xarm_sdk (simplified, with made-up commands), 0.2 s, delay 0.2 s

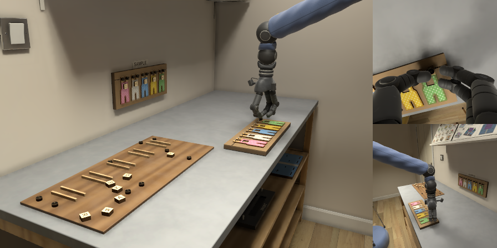R 742 -798 37, 0 0 -100, -30 -95 0, 15, tips 0 -19 159, 15 18 160, -15 18 160. Base. Camera 283 590 418, 50 -82 -28, -85 -52 1
arm.set_servo_cartesian([741.6, -797.8, 36.9, -180.0, 0.2, -17.5])
arm.set_gripper_position(82)
arm.move_thumb(0.0, -19.3, 158.7)
arm.move_index(15.2, 18.1, 160.3)
arm.move_middle(-15.2, 17.6, 160.3)
base.move(0.0, 0.0, 0.0)

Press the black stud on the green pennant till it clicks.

arm.set_servo_cartesian([742.9, -808.3, 30.5, -180.0, 0.2, -17.5])
arm.set_gripper_position(84)
arm.move_thumb(0.0, -19.2, 158.3)
arm.move_index(15.2, 17.9, 160.3)
arm.move_middle(-15.2, 18.0, 160.3)
